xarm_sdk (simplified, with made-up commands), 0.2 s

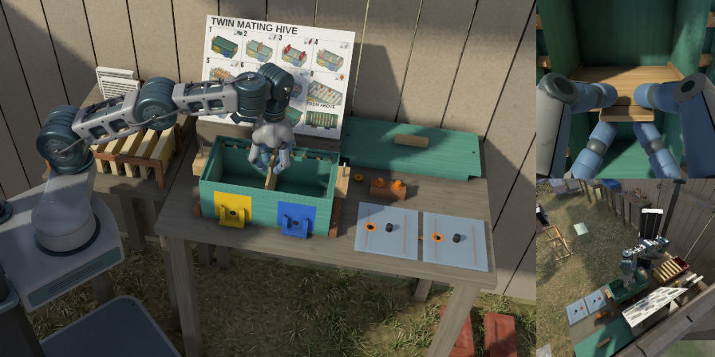R 576 -153 149, 0 0 -100, 100 -9 0, 29, tips 0 -24 157, 24 0 157, 0 24 157, -24 0 157. Base. Camera -160 -1023 1223, 45 54 -70, 78 -62 2
arm.set_servo_cartesian([575.6, -153.1, 149.4, -180.0, 0.0, 84.7])
arm.set_gripper_position(155)
arm.move_thumb(0.0, -24.0, 156.9)
arm.move_index(24.0, 0.0, 156.9)
arm.move_middle(0.0, 24.3, 157.1)
arm.move_ring(-24.3, 0.0, 157.2)
base.move(0.0, 0.0, 0.0)

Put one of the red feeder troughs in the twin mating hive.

arm.set_servo_cartesian([575.7, -153.1, 163.9, -180.0, 0.0, 84.7])
arm.move_thumb(0.0, -24.2, 156.9)
arm.move_index(24.7, 0.0, 156.7)
arm.move_middle(0.0, 23.9, 157.6)
arm.move_ring(-23.7, 0.0, 157.4)
